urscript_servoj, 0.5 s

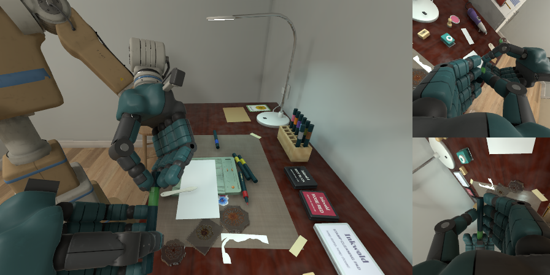R joints 58 -3 41 55 -67 157, 718 138 200, 22 79 -57, -77 -22 -60, 10, tips 0 -21 180, 43 15 183, 14 15 183, -14 15 183, -43 15 183. L joints 26 25 104 45 -79 113, 660 206 254, 63 -42 -65, -12 -88 46, 2, tips 0 17 179, 43 -10 183, 14 -11 183, -14 -10 183, -43 -10 183. Torso joints 545. Camera 909 108 485, -63 58 -52, 69 73 -2
servoj([1.0181, -0.0443, 0.7206, 0.9558, -1.1681, 2.7482]) # right
rq_move(238) # right
set_thumb([0.000, -0.021, 0.180]) # right
set_index([0.043, 0.015, 0.183]) # right
set_middle([0.014, 0.015, 0.183]) # right
set_ring([-0.014, 0.015, 0.183]) # right
set_little([-0.043, 0.015, 0.183]) # right
servoj([0.4615, 0.4426, 1.8177, 0.7790, -1.3702, 1.9648]) # left
rq_move(252) # left
set_thumb([0.000, 0.017, 0.179]) # left
set_index([0.043, -0.010, 0.183]) # left
set_middle([0.014, -0.011, 0.183]) # left
set_ring([-0.014, -0.010, 0.183]) # left
set_little([-0.043, -0.010, 0.183]) # left
set_torso([0.545])

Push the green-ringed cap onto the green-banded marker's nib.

servoj([1.0185, -0.0502, 0.7288, 0.9606, -1.1743, 2.7486]) # right
rq_move(255) # right
set_thumb([0.000, 0.000, 0.170]) # right
set_index([0.043, 0.006, 0.180]) # right
set_middle([0.014, 0.006, 0.180]) # right
set_ring([-0.014, 0.006, 0.180]) # right
set_little([-0.043, 0.006, 0.180]) # right
servoj([0.4675, 0.4206, 1.7964, 0.7617, -1.3633, 1.9521]) # left
rq_move(255) # left
set_thumb([0.000, -0.001, 0.170]) # left
set_index([0.043, -0.002, 0.180]) # left
set_middle([0.014, -0.003, 0.180]) # left
set_ring([-0.014, -0.002, 0.180]) # left
set_little([-0.043, -0.002, 0.180]) # left
